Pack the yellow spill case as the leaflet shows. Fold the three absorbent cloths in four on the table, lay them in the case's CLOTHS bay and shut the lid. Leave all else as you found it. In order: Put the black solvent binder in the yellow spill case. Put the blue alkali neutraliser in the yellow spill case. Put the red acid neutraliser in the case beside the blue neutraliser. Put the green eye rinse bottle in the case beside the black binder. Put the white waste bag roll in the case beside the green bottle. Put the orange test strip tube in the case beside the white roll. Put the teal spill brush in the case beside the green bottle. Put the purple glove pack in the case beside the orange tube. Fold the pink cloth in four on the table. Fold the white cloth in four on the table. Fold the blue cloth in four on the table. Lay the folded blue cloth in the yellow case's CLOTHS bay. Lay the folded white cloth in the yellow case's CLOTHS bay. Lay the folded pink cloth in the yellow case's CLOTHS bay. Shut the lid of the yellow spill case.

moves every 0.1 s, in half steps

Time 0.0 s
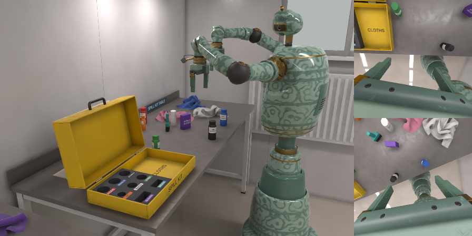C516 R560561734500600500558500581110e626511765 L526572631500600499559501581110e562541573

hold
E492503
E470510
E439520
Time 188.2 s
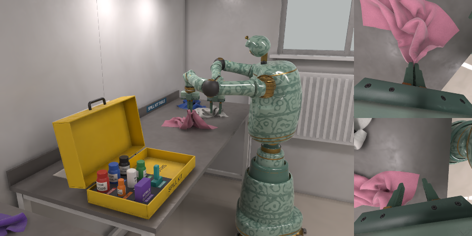C516 R563636743500600500593500463047e577563812 L520625718500600501596500472003e543573648

R491524498500520500500
R491530496500524500500
R489534497498526500500
R489536497498528500500
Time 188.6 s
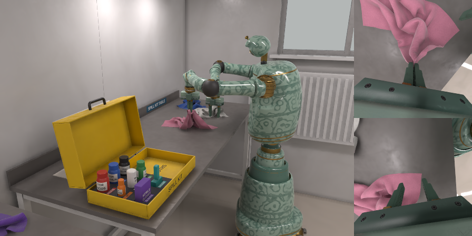C516 R561642743500600500585500448047e575568811 L520626718500600501596500472003e543573648

R488536495500530500500
R488536495500528500500
R493536496500520502500
R496538499500512502500
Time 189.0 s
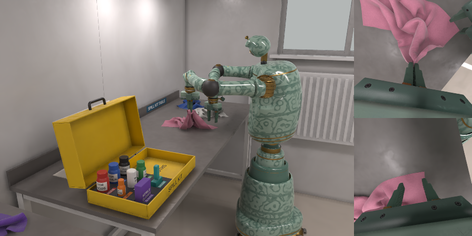C516 R558651742500600500573500432047e574575809 L520626718500600501596500472003e543573648

R500534500
R500526500
R500512500
R502504500
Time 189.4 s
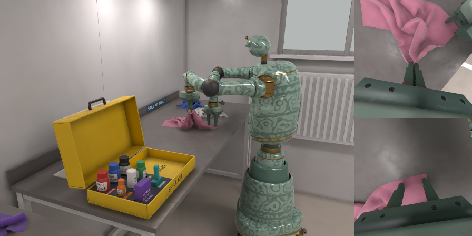C516 R558656742500600500572500431047e574578808 L520626718500600501596500472003e543573648

R502500500
hold
hold
R502502500
R502504500
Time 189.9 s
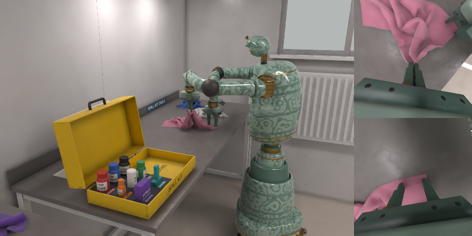C516 R558657742500600500572500431047e574578808 L520626718500600501596500472003e543573648

R500504500
R500504500500500500492
hold
hold
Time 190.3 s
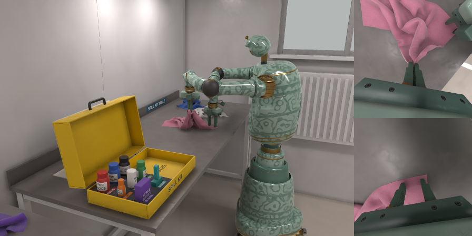C516 R558658742500600500572500431039e574579808 L520626718500600501596500472003e543573648

R502500500
R502502500500500500492
hold
R500502500500500500492
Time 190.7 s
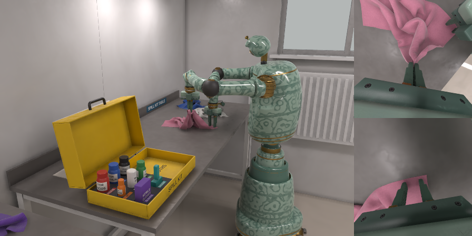C516 R558658742500600500572500431031e574579808 L520626718500600501596500472003e543573648

hold
R502502500500500500493
hold
R500502500
R500504500
hold
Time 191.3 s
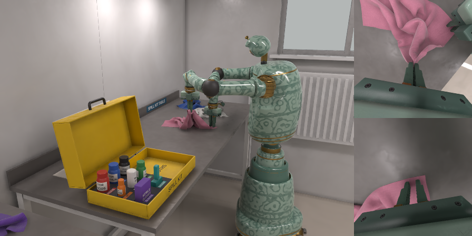C516 R558658742500600500572500431016e574580808 L520625718500600501596500472003e543573648

hold
hold
R500506500
hold
R502504500
hold
hold
hold
hold
hold
R500506500
hold
hold
R500504500
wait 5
R500506500
hold
hold
R500504500
hold
hold
hold
hold
R500506500
hold
hold
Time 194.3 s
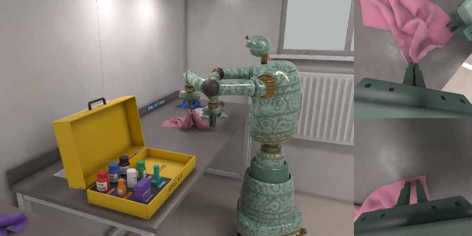C516 R558658742500600500572500431016e574580808 L520625718500600501596500472003e543573648

R500504500
hold
hold
hold
hold
R500506500
hold
hold
hold
R500504500
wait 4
R500506500
R502506500500500500493
hold
hold
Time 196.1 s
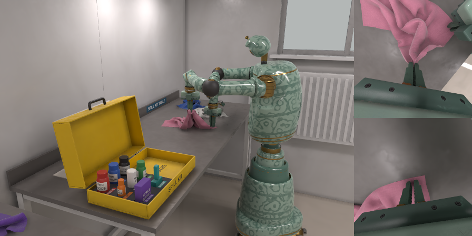C516 R558658742500600500572500431008e574580808 L520625718500600501596500472003e543573648

R500504502
R500504502498500500495
hold
R502506500
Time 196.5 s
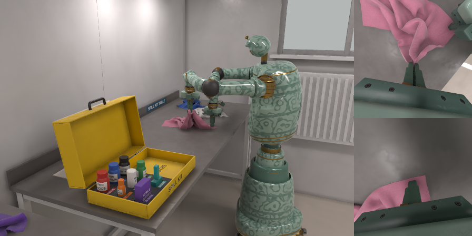C516 R558658742500600499572500431000e574580808 L520625718500600501596500472003e543573648

hold
hold
hold
R500504500
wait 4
R502506500
hold
hold
R500504500
hold
hold
hold
R502506500
hold
hold
R500504500
hold
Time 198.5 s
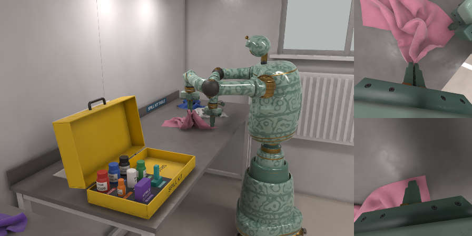C516 R558658742500600500572500431000e574580808 L520625718500600501596500472003e543573648

hold
hold
R502506500
hold
hold
hold
R500504500
hold
hold
hold
R502506501
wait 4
R500504500
hold
hold
R502506500
hold
hold
hold
R502504501
hold
hold
R500506500
hold
hold
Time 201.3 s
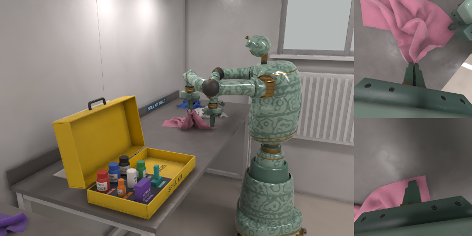C516 R558658742500600500572500431000e574580808 L520625718500600501596500472003e543573648

R502504500
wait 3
R500506500
hold
hold
R500498500
R500494500500500500513
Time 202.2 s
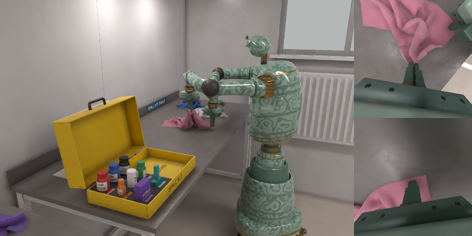C516 R558658742500600500572500431000e574580808 L520626718500600501596500472003e543573648

R499490502
R497486505500500500540
R490488509500500500540
R484494510502500500530
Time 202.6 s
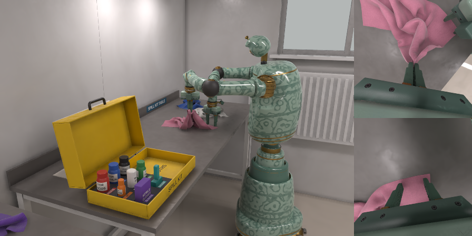C516 R556656743500600500572500431067e575578809 L520625718500600501596500472003e543573648

R485500508
R491506506
R497508503
R498508500
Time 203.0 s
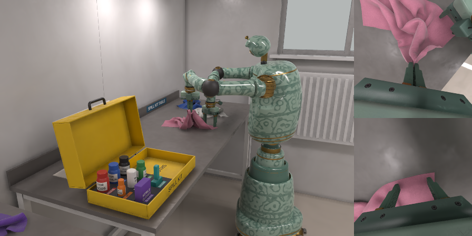C516 R554657744501600500572500431070e575578809 L520625718500600501596500472003e543573648

hold
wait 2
R502500500
R502502500
R502504500
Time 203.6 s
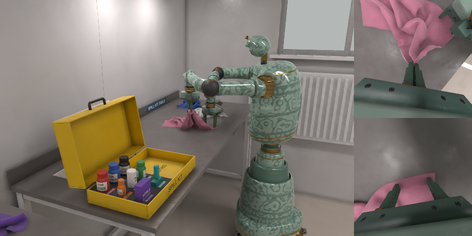C516 R554658744501600500572500431070e574579809 L520625718500600501596500472003e543573648

R502504500
R500504500500500502496
R500504500
hold
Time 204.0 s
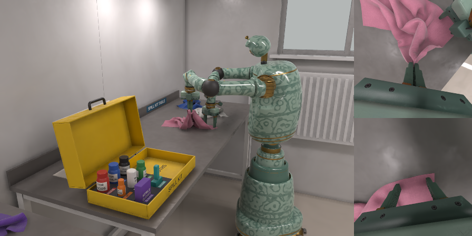C516 R554658744500600500572500431066e574579809 L520625718500600501596500472003e543573648

hold
R500504500500502500497
R500504502
R502504501500500500500
hold
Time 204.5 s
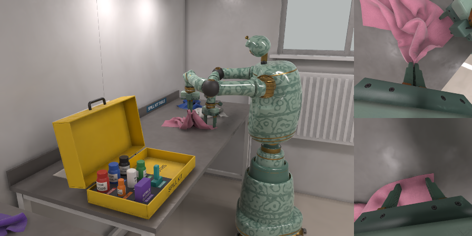C516 R554658744500600500572500430064e575579809 L520626718500600501596500472003e543573648

hold
R500502502
hold
hold
R502504501
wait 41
R500502500500500500496
hold
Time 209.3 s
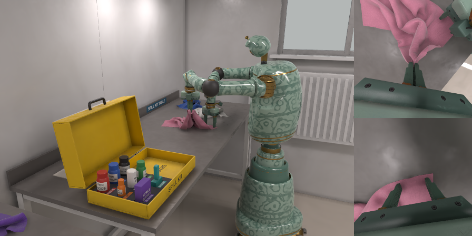C516 R554658744500600500572500430060e575579809 L520625718500600501596500472003e543573648

R500504500
hold
R500504502500500500497
hold
R502504501500500500497
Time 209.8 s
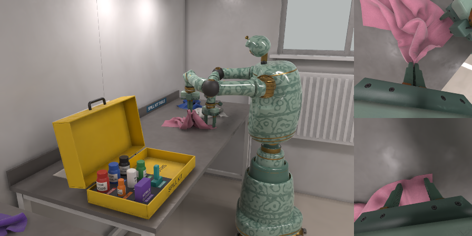C516 R554658744500600500572500430057e575579809 L520625718500600501596500472003e543573648

hold
R500502500500500500497
hold
R500504500500500500497
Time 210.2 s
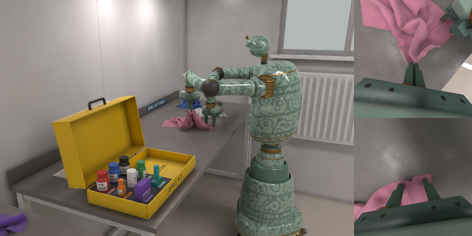C516 R554658744500600500572500430051e575579809 L520626718500600501596500472003e543573648

hold
R502504501500500500497
hold
R500504502500500500497
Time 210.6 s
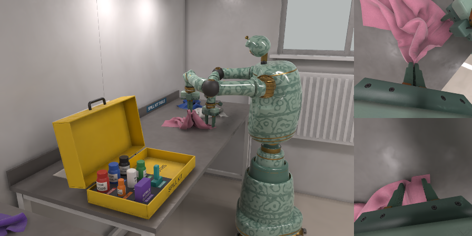C516 R554658744500600500572500430045e575579809 L520625718500600501596500472003e543573648

hold
hold
hold
R500502502502500500497
hold
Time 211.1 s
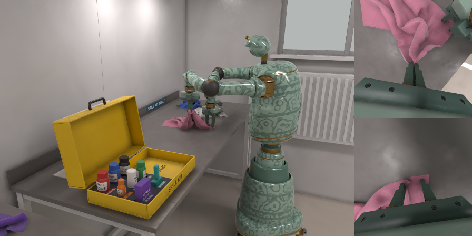C516 R554658744500600500572500430039e575579809 L520625718500600501596500472003e543573648

R500504500500500500497
hold
R502504500500500500497
hold
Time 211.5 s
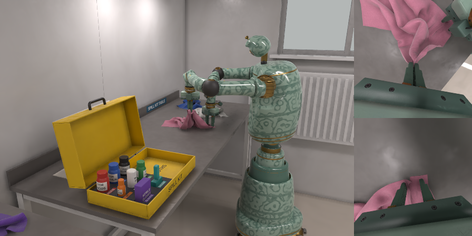C516 R554658744500600500572500430033e575579809 L520625718500600501596500472003e543573648

R502502500500500500497
hold
R500504502500500500497
hold
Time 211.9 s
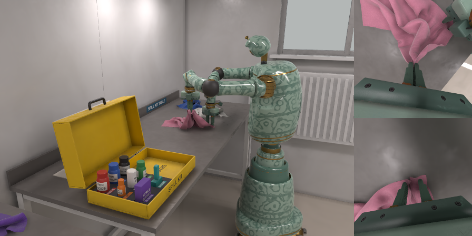C516 R554658744500600500572500430028e574579809 L520625718500600501596500472003e543573648

hold
hold
R500504502500500500497
hold
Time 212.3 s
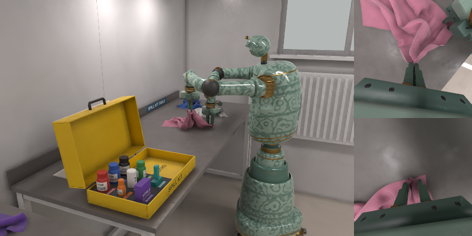C516 R554658744500600500572500430025e575579809 L520625718500600501596500472003e543573648

R500504500
hold
hold
hold
hold
hold
R500502500
hold
R502504500
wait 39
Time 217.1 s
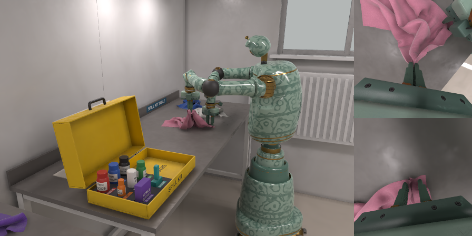C516 R554658744500600500572500430025e574579809 L520625718500600501596500472003e543573648

R500502502500500500496
hold
R502504501
hold
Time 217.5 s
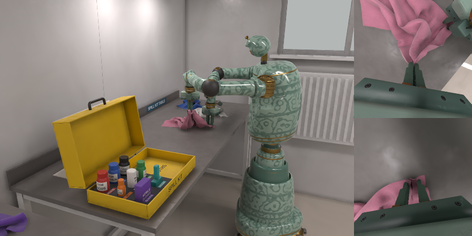C516 R554658744500600500572500430021e575579809 L520625718500600501596500472003e543573648

R502504500500500500497
hold
R500504500500500500497
R500504500500500500491
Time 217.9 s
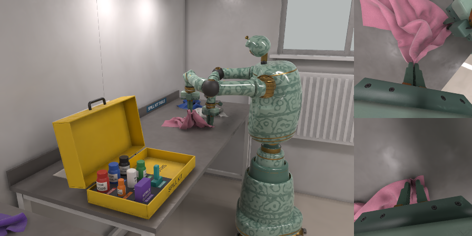C516 R554658744500600500572500430008e575579809 L520625718500600501596500472003e543573648

R500504500500500500497
R502504501500500500505
hold
hold
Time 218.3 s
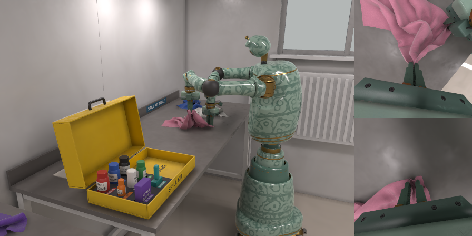C516 R554658744500600500572500430014e575579809 L520625718500600501596500472003e543573648

R500502502500500500497
R500504500
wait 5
R500502500
hold
hold
R500504502
hold
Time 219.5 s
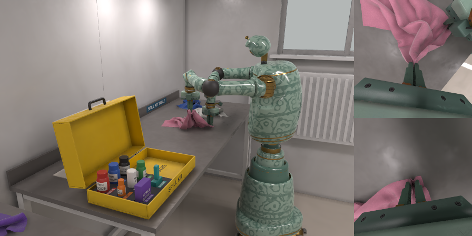C516 R554658744500600500572500430011e575579809 L520625718500600501596500472003e543573648

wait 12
R500502500
hold
R500504500
hold
hold
hold
hold
hold
R500502502
hold
R500504500
hold
hold
hold
hold
hold
hold
hold
hold
hold
R502502501
hold
R500504500
hold
hold
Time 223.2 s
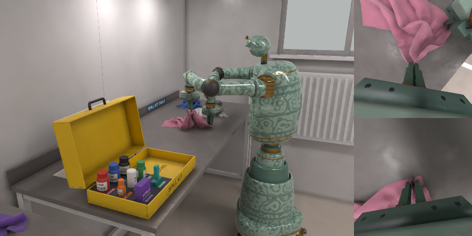C516 R554658744500600500572500430011e575579809 L520625718500600501596500472003e543573648

hold
R500502502500500500497
hold
R502504501
hold
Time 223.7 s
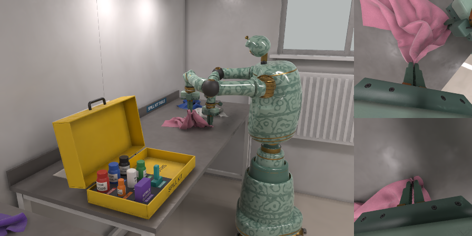C516 R554658744500600500572500430007e575579809 L520625718500600501596500472003e543573648

R502504500500500500497
R500504500
hold
hold
R500502502
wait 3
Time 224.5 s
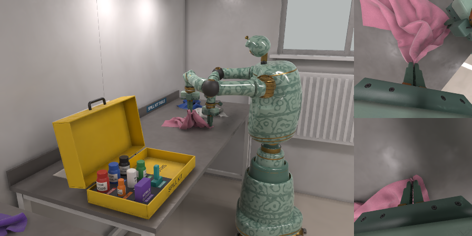C516 R554658744500600500572500430005e575579809 L520626718500600501596500472003e543573648

R502488500 L500490500
R502472501 L500480500
R500454502 L502472500
R499444504502498500500 L502466500
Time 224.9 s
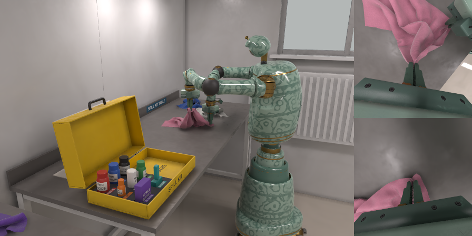C516 R554653744500600500572500430004e575576810 L520622718500600501596500472003e543570648

R495442514502492501500 L500466500500498502500
R489442523503486505500 L499468502499498504500
R484444535504482507500 L497470503500500506500
R481446540504480507500 L497472503502500508500
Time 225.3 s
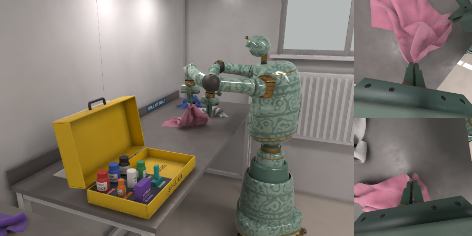C516 R552640749496600502578504437004e577566814 L519615718497600500596503473003e543566649

R482446542506478507500 L497472503502498510500
R482446542506478507500 L497474503502498510500
R480448542506478507500 L497474503502498510500
R480448542504478509500 L497472503502498508500
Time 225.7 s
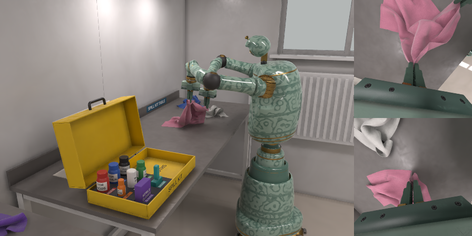C516 R547629758491599504587510451004e582557820 L518609719490599502596510474003e544563648

R480448542504478509500 L497472503502498508500
R480446542506478509500 L497472503502498510500
R480446542506478507500 L497472503502498510500
R481446540504480507500 L497472503502500510500
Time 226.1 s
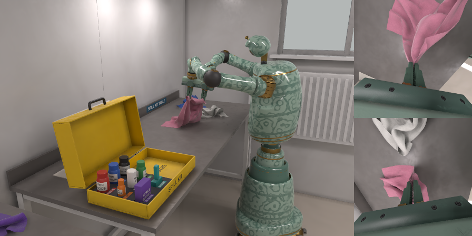C516 R543617767484599505593517467004e588550826 L517604719484599504596517476003e544560648

R480446536504484509500 L495468505502500510500
R480442534505488511500 L495464505503498512500
R479438530505492513500 L493458504503498514500
R478438526506498515500 L493456504503500514500
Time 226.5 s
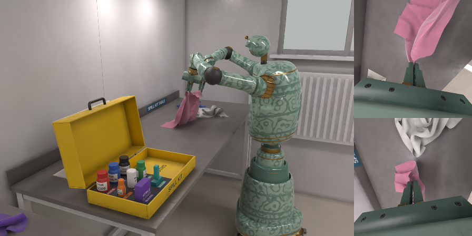C516 R538605775475597506594525476004e594544830 L515596720476597506594525477003e545556648

R477438524504500516500 L491454506503500514500
R477436522503500514500 L489454507504500516500
R479436522503500514500 L491452506504500516500
R479436522504500516500 L491452506504500516500
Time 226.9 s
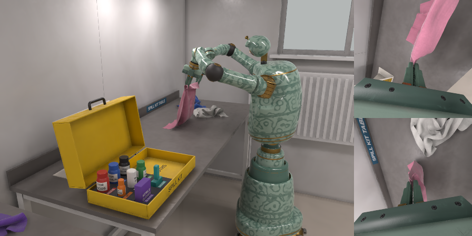C516 R533592780466593509591536477004e599538830 L513586722466593509591535477003e547551648

R479436522504500516500 L491452506504500516500
R477436522504500516500 L492452508504500516500
R481442521505500513500 L491458506503500514500
R484452519505502511500 L493464504503500512500
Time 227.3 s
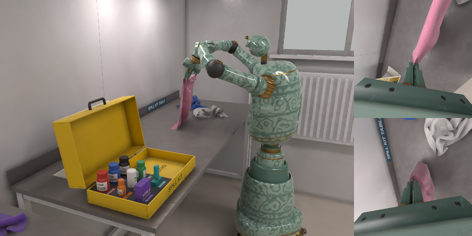C516 R528578785456589511586546479004e603533831 L511576723456589511586546478003e548547649

R488464511502500510500 L497472503502500508500
R492474508501500506500 L499480502501500506500
R497486505501500504500 L498490500
hold
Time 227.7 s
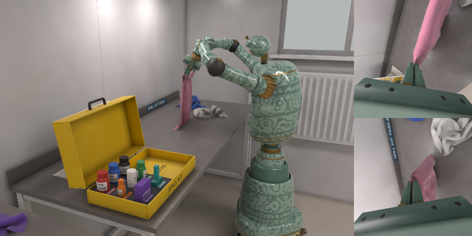C516 R526573787452587513584550479004e604532830 L510572724452587512584550479003e549546649

hold
hold
hold
hold
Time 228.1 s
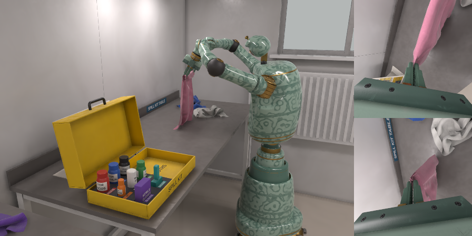C516 R526573787451586513584550479004e604532831 L510572724452587512584550479003e549546649

hold
B500501499
L502498500 B501507497
B502518493
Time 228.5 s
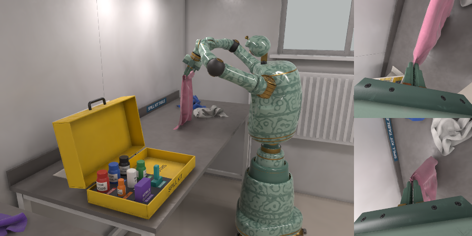C516 R526573787451586513584550479004e604532830 L510572724452587512584550479003e548546648

B503529487
R498498492 B504539483
B505547480
B506553477
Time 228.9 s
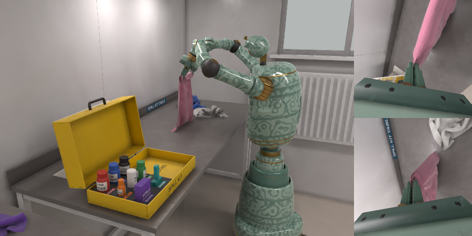C516 R524573777452586515583550475004e604532817 L504572715453587515583550475003e539546638

B507557474
B507560473
B507561474
B507559475
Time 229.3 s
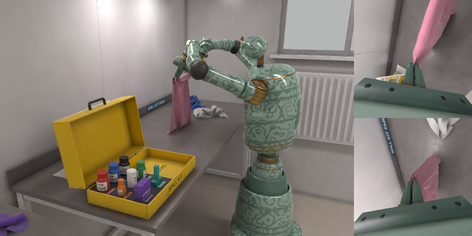C516 R519573763453586519580550468004e602532796 L495572703454587518581549468003e523546624

B506553477
B505546480
B504537484
B503527488
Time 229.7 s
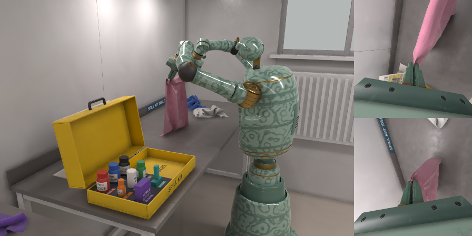C516 R514573752455586522578550464004e599532781 L486572693455587521579549463003e510546613

B502517492
hold
hold
hold
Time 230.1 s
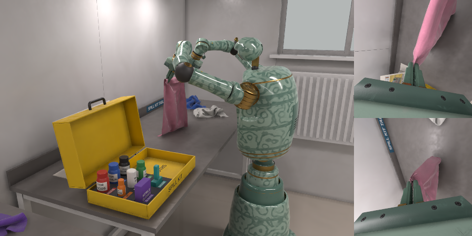C516 R513573751455586522578550462004e598532777 L485572692456587522578550462003e507546611

hold
hold
hold
hold
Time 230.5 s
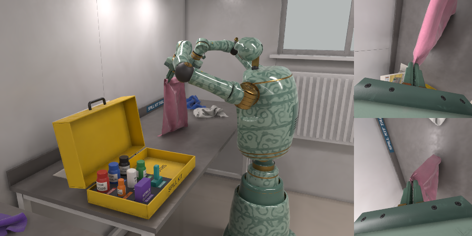C516 R513573750455586522578550462004e598532777 L485572692456587522578550462003e507546611

hold
hold
hold
hold
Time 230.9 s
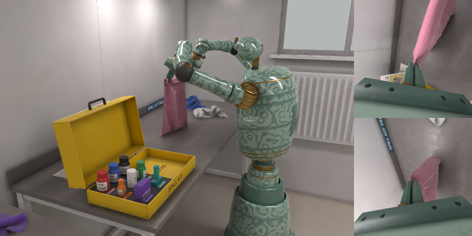C516 R513573750455586522578550462004e598532777 L485572692456587522578550462003e507546611

hold
hold
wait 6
R496486502502500504500 L496488502502500504500
R489474505504500507500 L489474505504500507500
